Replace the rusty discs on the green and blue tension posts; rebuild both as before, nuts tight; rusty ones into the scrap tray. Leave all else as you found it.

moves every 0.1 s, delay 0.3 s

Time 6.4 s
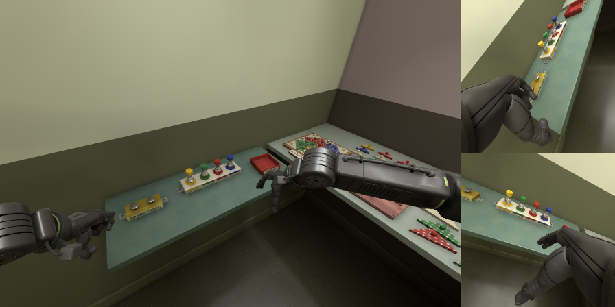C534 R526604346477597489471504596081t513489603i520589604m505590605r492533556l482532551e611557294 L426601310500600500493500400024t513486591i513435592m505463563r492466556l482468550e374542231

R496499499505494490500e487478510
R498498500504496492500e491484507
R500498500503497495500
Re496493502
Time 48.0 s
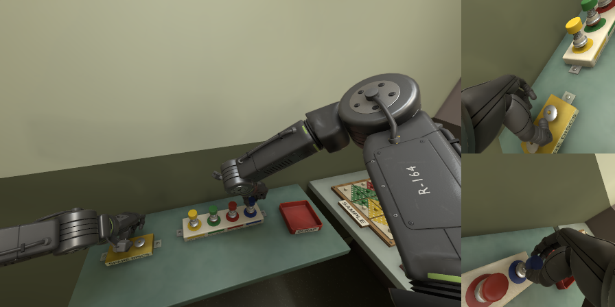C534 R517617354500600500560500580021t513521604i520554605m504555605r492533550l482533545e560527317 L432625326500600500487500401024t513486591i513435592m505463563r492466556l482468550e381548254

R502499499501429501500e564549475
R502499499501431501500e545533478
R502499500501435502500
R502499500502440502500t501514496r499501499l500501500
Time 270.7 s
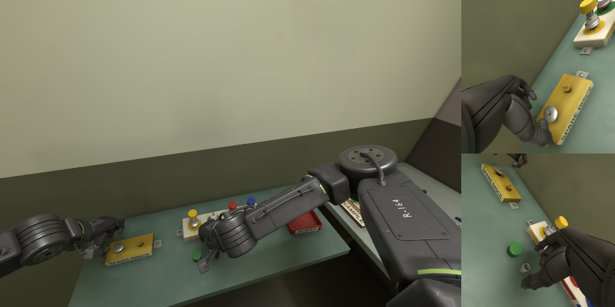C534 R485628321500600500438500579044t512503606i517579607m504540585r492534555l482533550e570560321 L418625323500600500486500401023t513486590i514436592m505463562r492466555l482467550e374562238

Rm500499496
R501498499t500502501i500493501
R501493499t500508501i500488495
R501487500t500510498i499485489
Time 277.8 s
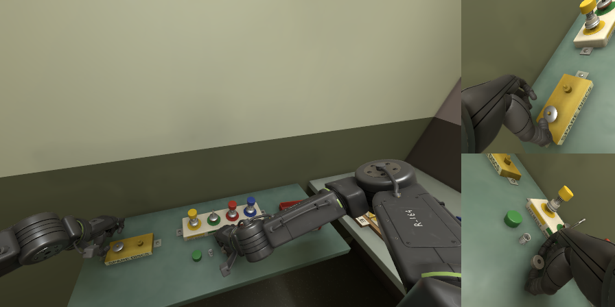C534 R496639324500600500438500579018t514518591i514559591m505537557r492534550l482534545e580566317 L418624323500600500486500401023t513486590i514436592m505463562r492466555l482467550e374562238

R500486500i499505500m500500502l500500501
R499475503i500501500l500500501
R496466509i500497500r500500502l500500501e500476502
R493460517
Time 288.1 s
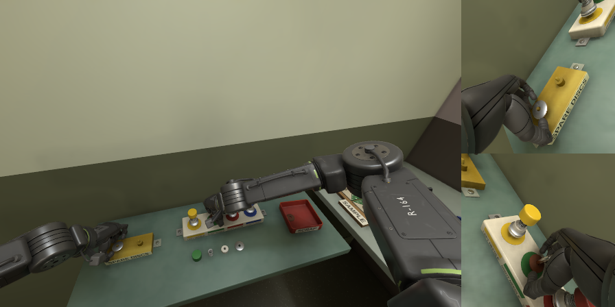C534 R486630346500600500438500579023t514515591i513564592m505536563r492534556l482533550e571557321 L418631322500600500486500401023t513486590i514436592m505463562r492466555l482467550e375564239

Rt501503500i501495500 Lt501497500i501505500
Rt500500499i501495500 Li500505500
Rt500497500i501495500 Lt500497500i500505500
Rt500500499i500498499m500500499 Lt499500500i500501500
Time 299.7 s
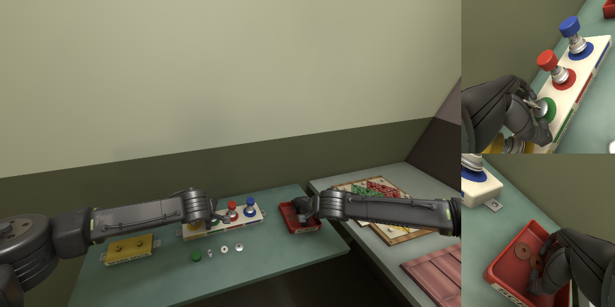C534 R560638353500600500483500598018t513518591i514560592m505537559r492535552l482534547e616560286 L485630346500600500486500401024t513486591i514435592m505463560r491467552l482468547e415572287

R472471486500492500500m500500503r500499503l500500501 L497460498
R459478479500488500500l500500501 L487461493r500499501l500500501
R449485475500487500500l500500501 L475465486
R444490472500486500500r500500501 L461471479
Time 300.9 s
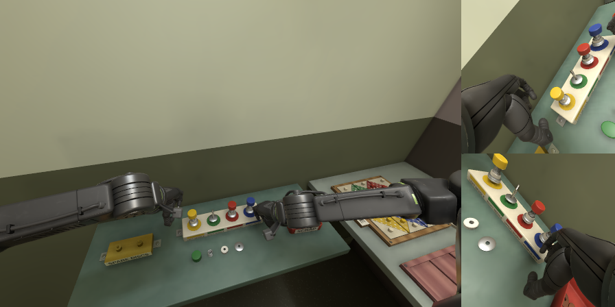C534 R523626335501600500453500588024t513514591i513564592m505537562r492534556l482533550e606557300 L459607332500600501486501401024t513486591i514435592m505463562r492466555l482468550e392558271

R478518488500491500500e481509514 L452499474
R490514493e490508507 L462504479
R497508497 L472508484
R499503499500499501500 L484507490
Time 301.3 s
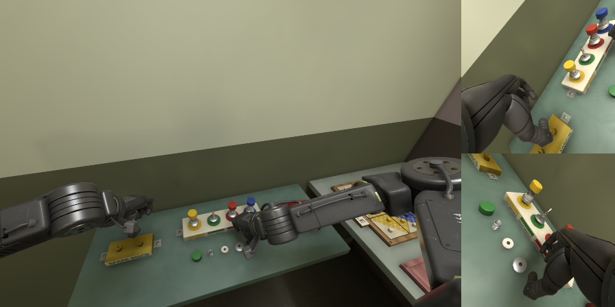C534 R508630328500600501441500580024t513514591i513564592m505537562r492534556l482533551e594559310 L441605323500600501486501401024t513486591i514435592m505463562r492466555l482468550e380557253

L492504495
hold
hold
R501499499
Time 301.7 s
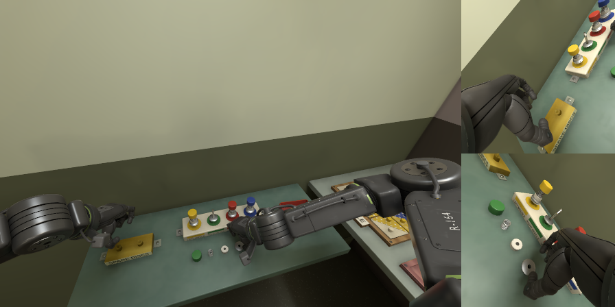C534 R506633327500600501438500578024t513514591i513564592m505537562r492534556l482533551e592561312 L432606318500600500486500401024t513486591i514435592m505463562r492466555l482468550e375558242

hold
hold
L501500499
R501500500 L502500500
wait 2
R501499499
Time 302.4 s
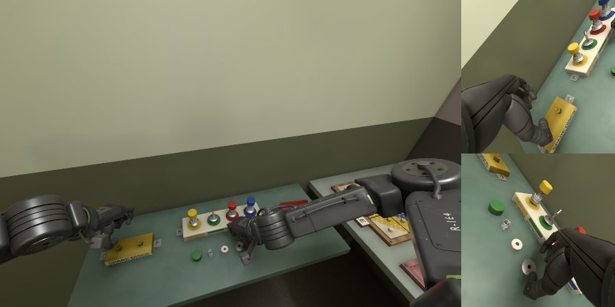C534 R507633327500600501438499578024t513514591i513564592m505537562r492534556l482533551e592561312 L432607318500600500486500401024t513486591i514435592m505463562r492466555l482468550e375558241

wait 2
R500503499
R500508498
R500512498
R500514499
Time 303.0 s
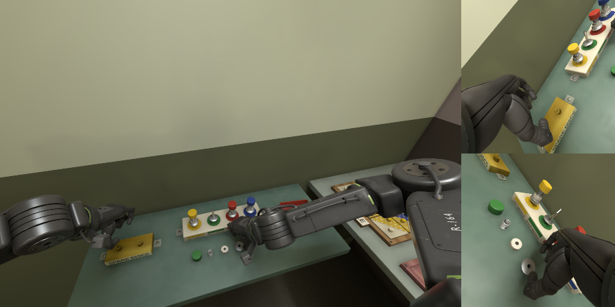C534 R507633327500600501438499578024t513514591i513564592m505537562r492534556l482533551e592561311 L432607318500600500486500401024t513486591i514435592m505463562r492466555l482468550e375558242

R501513499
R501510499
R501506499
hold
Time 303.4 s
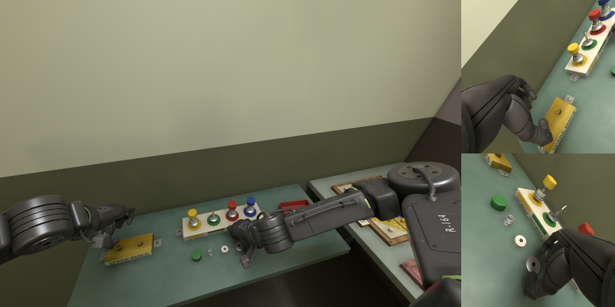C534 R507637327500600501438499578024t513514591i513564592m505537562r492534556l482533551e591563312 L432607318500600500486500401024t513486591i514435592m505463562r492466555l482468550e375558241

R500501499
Rt500503500i500497500
Rt501505500i501495500
Ri501495500
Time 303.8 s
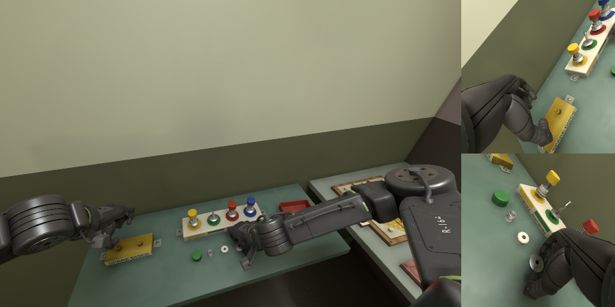C534 R507639327500600501438499578024t513514591i513564592m505537562r492534556l482533551e591564312 L432607318500600500486500401024t513486591i514435592m505463562r492466555l482468550e375558241

Ri500495500
Ri500497500
Rt500502500i500498500
hold
Rt500501499i501497499r500500499l500500499
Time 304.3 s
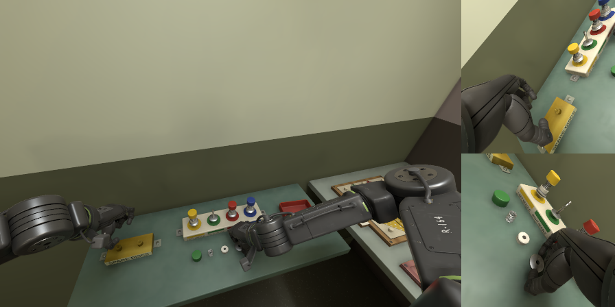C534 R507639327500600501438499578016t514519591i514559591m505537562r492534556l482533551e591565312 L432607318500600500486500401024t513486591i514435592m505463562r492466555l482468550e375558241

Rt500502499i501495499m500500497r500500497l501500498
hold
Rt500504499i500495499l501500498
Rm500500497r500500498l500500498
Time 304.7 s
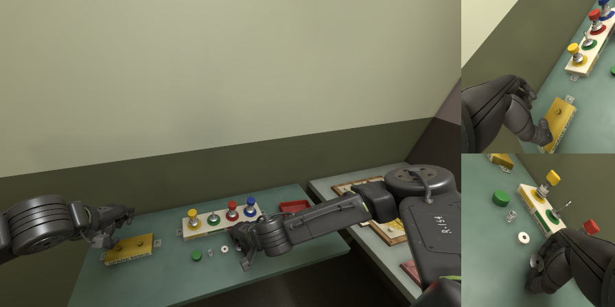C534 R507639327500600501438499578014t514520591i514557591m505537562r492534555l482533550e591565312 L432607318500600500486500401024t513486591i514435592m505463562r492466555l482468550e375558241

Rr500500498l500500498
Rm500500497r500500498l500500498
hold
Rm500500498r500501498l500501498
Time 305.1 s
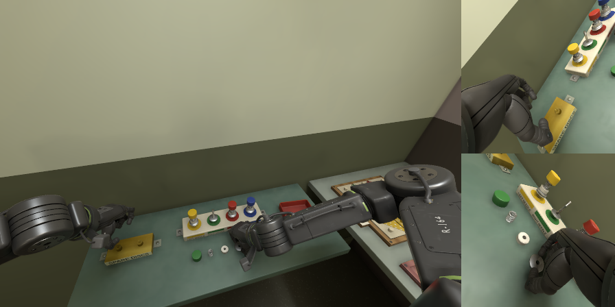C534 R507639327500600501438499578014t514520591i514556592m505537558r492534552l483533548e591565312 L432607318500600500486500401024t513486591i514435592m505463562r492466555l482468550e375558242

R500501500
hold
R500500500r500501499l500501499
R500495500
R500488500
R498476501
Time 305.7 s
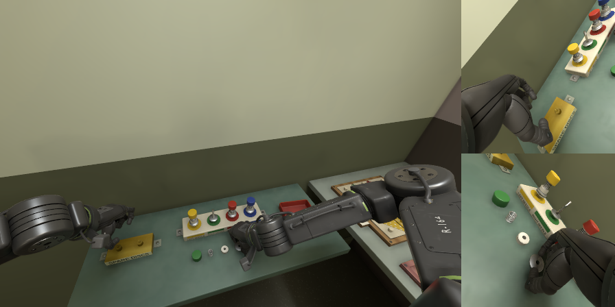C534 R507639327500600501438499578014t514520591i514557592m505537555r492535549l482534545e591565312 L432607318500600500486500401024t513486591i514435592m505463562r492466555l482468550e375558242

R494463504e500478502
R487455511e493472507
R479452519e483469510
R470456527e475472514 L500500499
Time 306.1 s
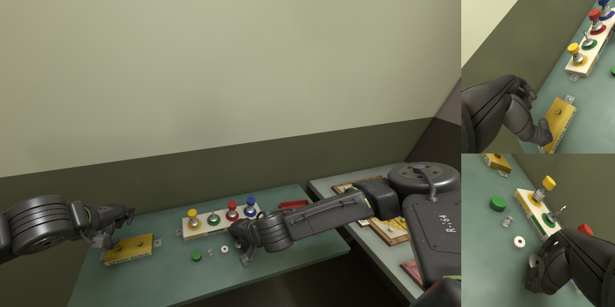C534 R506634327500600501438499578013t514521591i514557592m505537555r492535549l482534544e592563311 L432607318500600500486500401024t513486591i514435592m505463562r492466555l482468550e375558241

R464463532e468475516
R462473533 Le500498501
R464484532500500500500
R471495526
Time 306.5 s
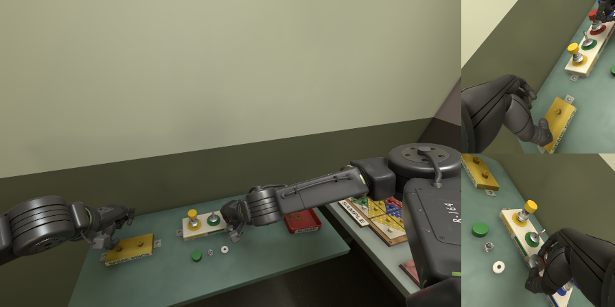C534 R499620334500600500438500578013t514521591i514557592m505537555r492535549l482534544e588554314 L432607318500600500486500401024t513486591i514435592m505463562r492466555l482468550e375558242

R480505517
R489509509
R496508503
hold
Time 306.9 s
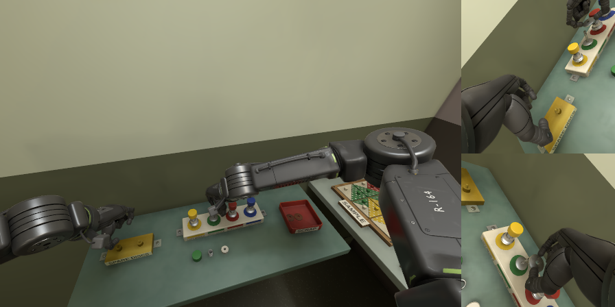C534 R488615344500600500438500578013t514521591i514557592m505537555r492535549l482534544e576549319 L432607318500600500486500401024t513486591i514435592m505463562r492466555l482468550e375557241

hold
hold
hold
hold
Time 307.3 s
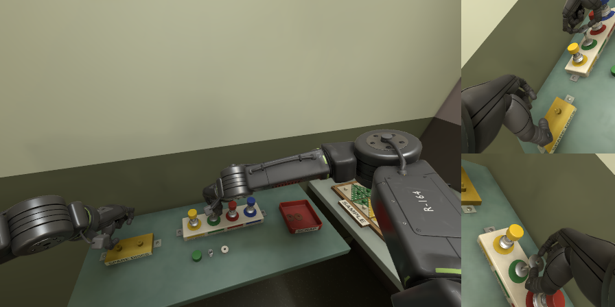C534 R486617346500600500438500578013t514521591i514557592m505537555r492535549l482534544e573551320 L432607318500600500486500401024t513486591i514435592m505463562r492466555l482468550e375557241

R500501500
R500502500
R500504500
R500506499
R500507499
R500507499
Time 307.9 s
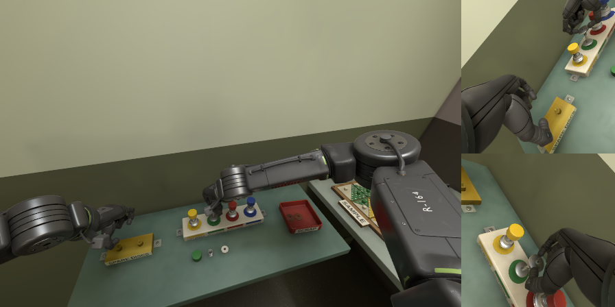C534 R486618346500600500438500578013t514521591i514557592m505537555r492535549l482534544e573551320 L432607318500600500486500401024t513486591i514435592m505463562r492466555l482468550e375557241

R500507500
R500507500
R500507500
R500507499
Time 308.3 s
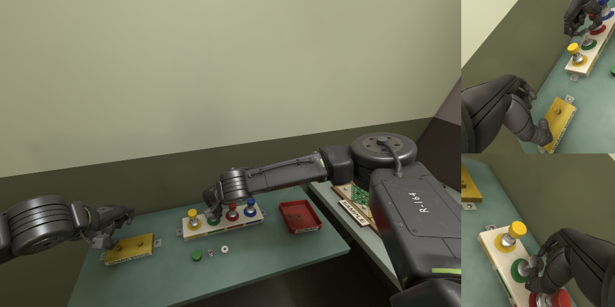C534 R486620346500600500438500578013t514521591i514556592m505537555r492535549l482534544e572552321 L432607318500600500486500401024t513486591i514435592m505463562r492466555l482468550e375557241

R501507499
R500499500
R500495500
hold
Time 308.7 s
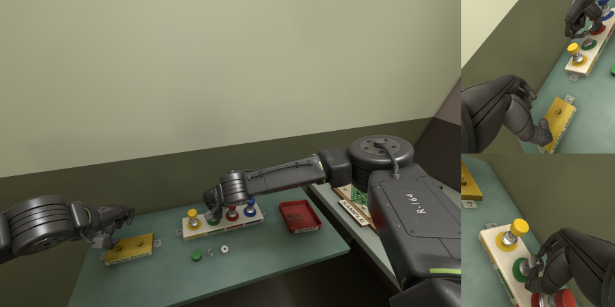C534 R486622346500600500438500578014t514521591i514556592m505537555r492535549l482534544e572554321 L432607318500600500486500401024t513486591i514435592m505463562r492466555l482468550e375557242

hold
hold
hold
R501500499
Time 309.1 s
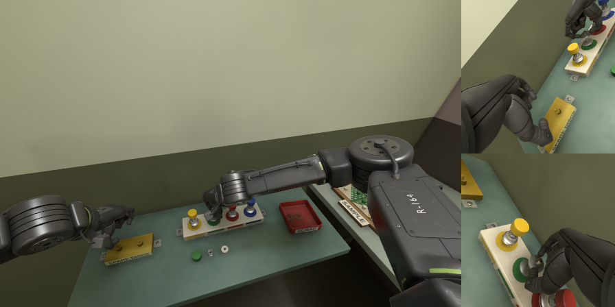C534 R486622346500600500438500578014t514520591i514556592m505537555r492535549l482534544e572554321 L432607318500600500486500401024t513486591i514435592m505463562r492466555l482468550e375557241

R501502499
R501505499
R500506500
R500507500
R500507500
R500507500
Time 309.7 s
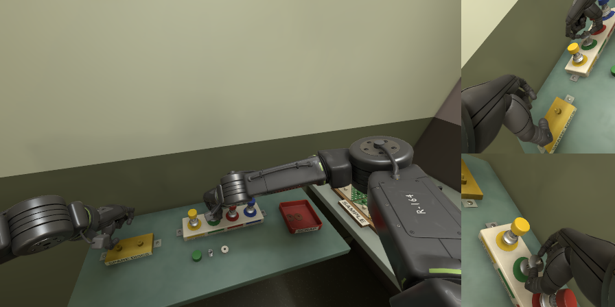C534 R486623346500600500438500578014t514520591i514556592m505537555r492535549l482534544e572554321 L432607318500600500486500401024t513486591i514435592m505463562r492466555l482468550e375557241

R501507500
R501507500
R500507499
R500508499
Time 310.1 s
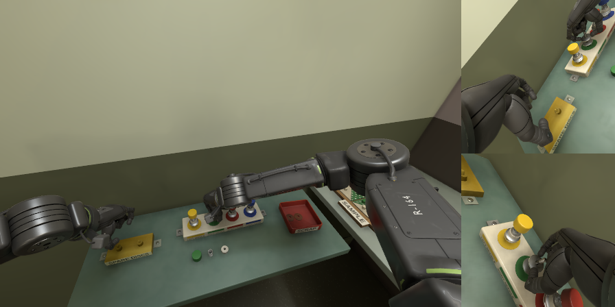C534 R486625346500600500438500578014t514520591i514556592m505537555r492535549l482534544e572556321 L432607318500600500486500401024t513486591i514435592m505463562r492466555l482468550e375557242

R500507499
R500506499
hold
hold
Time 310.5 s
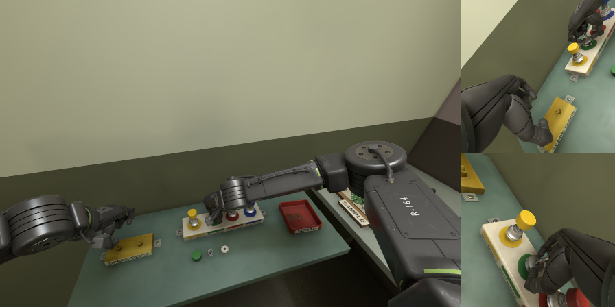C534 R486627346500600500438500578014t515520591i514556592m505537554r492535549l482534544e572557321 L432607318500600500486500401024t513486591i514435592m505463562r492466555l482468550e375557241

hold
R500500499
hold
hold
hold
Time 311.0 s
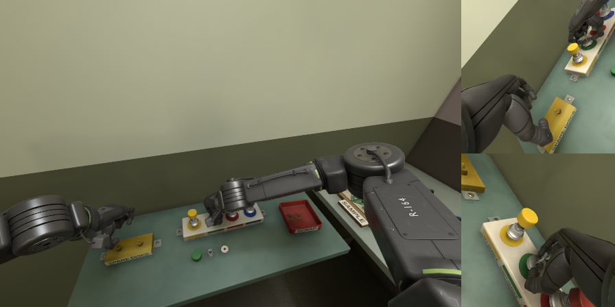C534 R486628346500600500438500578014t515520591i514556592m505537554r492535549l482534544e571558321 L432607318500600500486500401024t513486591i514435592m505463562r492466555l482468550e375557242

Rt500503499
Rt500501499i501498499
Rt500499500i500501500
hold
Rt499498500i499502500
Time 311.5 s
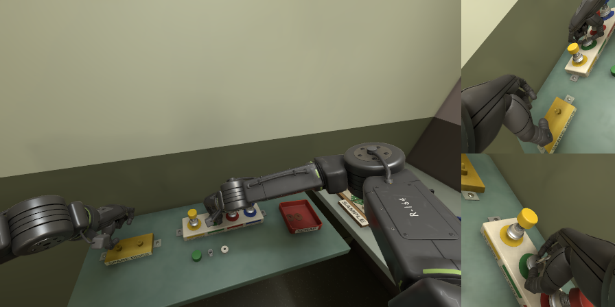C534 R486628346500600500438500578014t515520591i514556592m505537554r492535549l482534544e571558321 L432607318500600500486500401024t513486591i514435592m505463562r492466555l482468550e375557241

Rt499497500i499503500
Rt499495500i499506500
Ri499506500m500501503r500499503l500500502
Rm500500505r500499504l500499503
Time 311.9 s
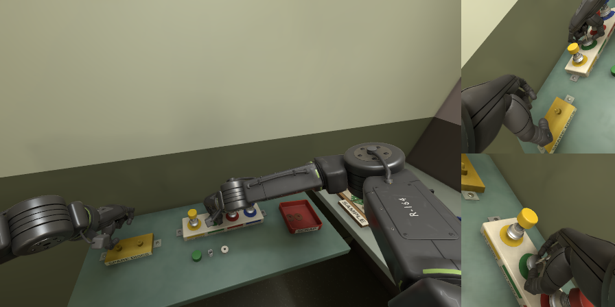C534 R486628346500600500438500578016t514519591i514558592m505537554r492535549l482534544e572558321 L432607318500600500486500401024t513486591i514435592m505463562r492466555l482468550e375557241

Rr500499503
R500499499m500498507
R500492499m500499507r500500502l500500501
R501483499m500501506r500500503l500500501
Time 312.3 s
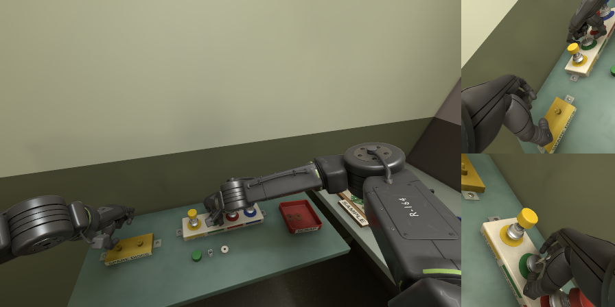C534 R486628346500600500438500578024t514514591i513564592m505537557r492534552l482534546e572558321 L432607318500600500486500401024t513486591i514435592m505463562r492466555l482468550e375557241

R501473499m500502505l501499503
R501467498t500502500i500498500m500501500
R505470488t500502499i501498499m500500497
R511480475t500505499i501495499r500500499l500500499e513488495
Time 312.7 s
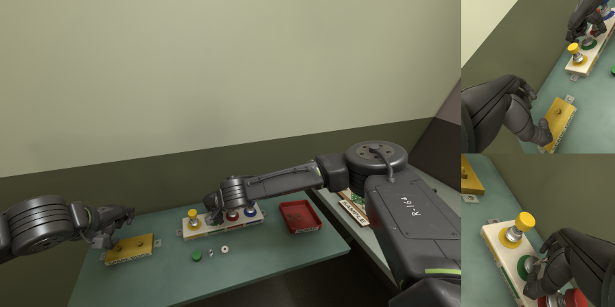C534 R486625346500600500438500578024t514514591i513564592m505537565r492534554l482533548e572557321 L432607318500600500486500401024t513486591i514435592m505463562r492466555l482468550e375557241

R518498462t500502500i500498500m500499498r500500501l500500501e517497494
R522514453t500501500i500498500m500499499r499500500l500501500
R521527453i500501500r500500501l500500501
R518533458i500501500
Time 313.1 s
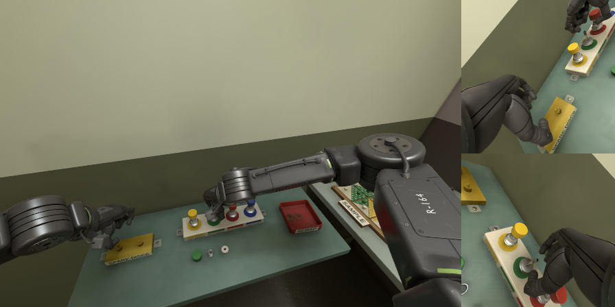C534 R488617341500600501438499579019t514517590i514561591m505537563r492534555l482533549e575552320 L432607318500600500486500401024t513486591i514435592m505463562r492466555l482468550e375557241

R513534470
R509531481
R504522490
R502512495
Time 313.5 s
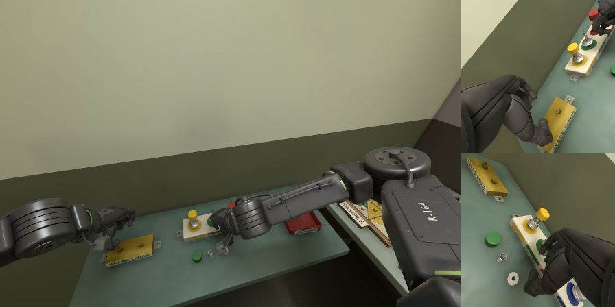C534 R494627327500600501438499578018t514518590i514561591m505536562r492534556l482533550e580558318 L432609318500600500486500401024t513486591i514435592m505463562r492466555l482468550e375558242

hold
hold
hold
R500504500
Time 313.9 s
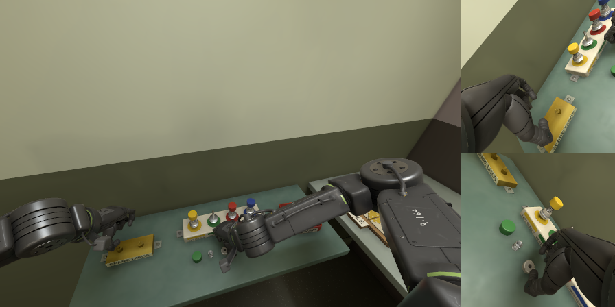C534 R496634324500600500438500578019t514517590i514561591m505536562r492534556l482533550e581564317 L432609318500600500486500401024t513486591i514435592m505463562r492466555l482468550e375558241

R500509500
R500513500
R501514500
R501512500
R501510499
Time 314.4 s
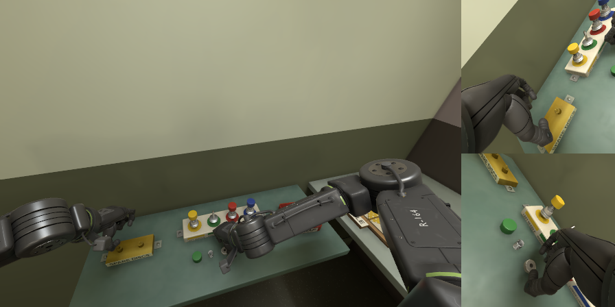C534 R496635324500600500438500578019t514517590i514561591m505536562r492534556l482533550e581565317 L432609318500600500486500401024t513486591i514435592m505463562r492466555l482468550e375558242

R500506499
R500503499
hold
Rt500503500i500497500
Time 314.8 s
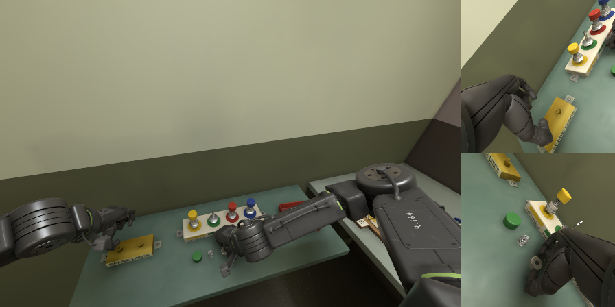C534 R496639324500600500438500578019t514517590i514561591m505536562r492534556l482533550e580568317 L432609318500600500486500401024t513486591i514435592m505463562r492466555l482468550e375558242

Rt501505500i501495500
R501500500
Ri500496500
Rt500502500
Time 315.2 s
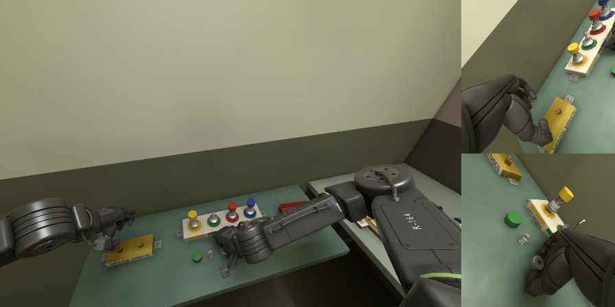C534 R496640324500600500438500578018t514518590i514560591m505536562r492534556l482533550e580569317 L432609318500600500486500401024t513486591i514435592m505463562r492466555l482468550e375558242

R500500499t500502500i500498500
Rt500501500i500499500
Rt500500499i501497499m500500499r500500499l500500499
Rt500502499i501496499m500500497r500500497l500500498
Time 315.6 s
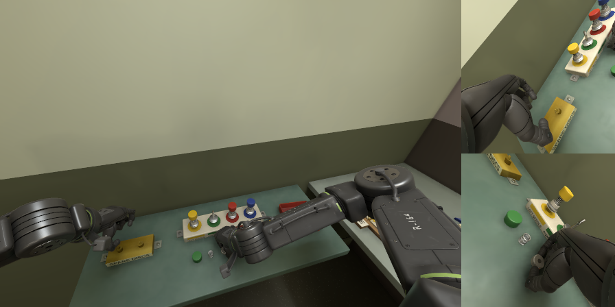C534 R496640324500600500438500578011t515523590i514555591m505536562r492534556l482533550e580569317 L432609318500600500486500401024t513486591i514435592m505463562r492466555l482468550e375558242

Rt500502499l501500498
Rt500504499i500496499m500500497l501500498
Ri500496499m500500497r500500498l501500498
Rr500500498l500500498
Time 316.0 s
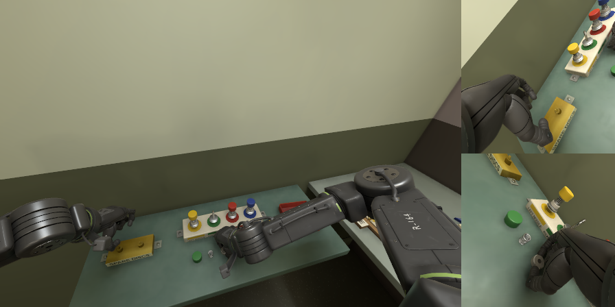C534 R496641324500600500438500578010t514523590i515554591m505536561r492534555l482533549e580569317 L432609318500600500486500401024t513486591i514435592m505463562r492466555l482468550e375558242

Rt501504499m500500497r499500498l500500498
Rr499500498
hold
Rm500501499r500501498l500501499
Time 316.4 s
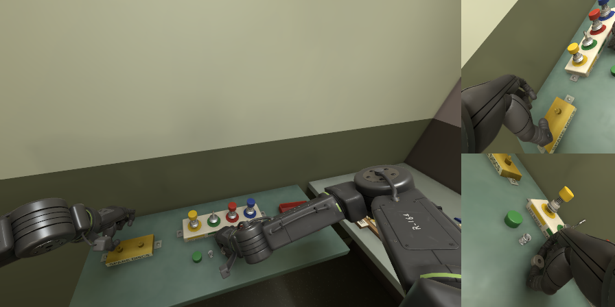C534 R496641324500600500438500578008t514524590i515553591m505536557r492534552l483533547e580569317 L432609318500600500486500401024t513486591i514435592m505463562r492466555l482468550e375558242

hold
R501499499
R501494500
R500485500r500501499l500501499
R498473506e500482502
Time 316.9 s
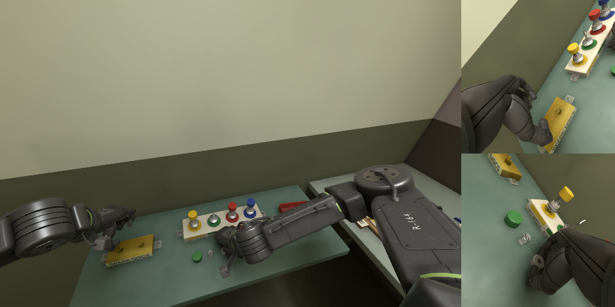C534 R496641324500600500438500578009t515524590i515553591m505537554r492534549l482534545e580569317 L432609318500600500486500401024t513486591i514435592m505463562r492466555l482468550e375558242

R494461515e497472504
R489454526
R484452536
R481457542
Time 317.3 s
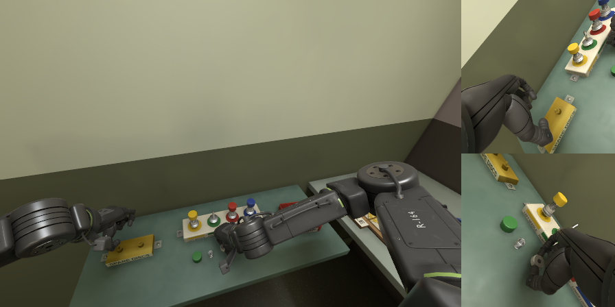C534 R495635325500600500438500578009t515524590i515553591m505537554r492535548l482535544e581567317 L432609318500600500486500401024t513486591i514435592m505463562r492466555l482468550e375558242

R480466543
R483480537
R488494526e485495505
R494503516
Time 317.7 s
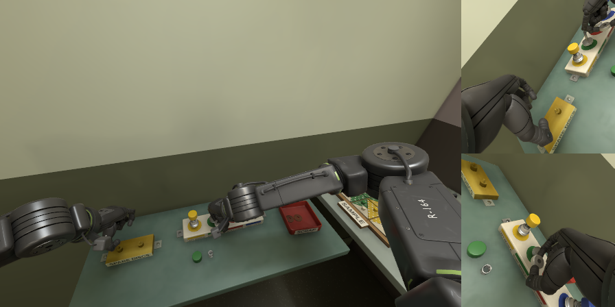C534 R490621337500600500438500578009t515524590i515553591m505537554r492535548l482535544e578556319 L432608318500600500486500401024t513486591i514435592m505463562r492466555l482468550e375558242

hold
R500503502
hold
R500500499
